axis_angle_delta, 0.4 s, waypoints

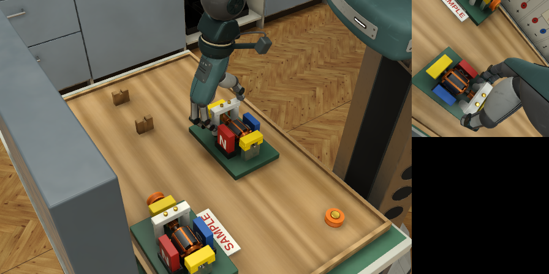R 431 130 87, -44 -18 -88, 82 31 -48, 66, tips 15 7 124, 24 87 125, 6 88 125. Base. Camera 630 792 665, -17 -71 -69, -97 24 -1

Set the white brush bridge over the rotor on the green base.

position: 0.0 -0.1 -0.9; rotation: -0.86 -0.50 -0.10 0.1; gripper: 5.1; thumb: 0.0 1.0 0.0; index: -0.1 -0.4 0.0; middle: 0.1 -0.7 -0.1
base: 0.0 0.0 0.0
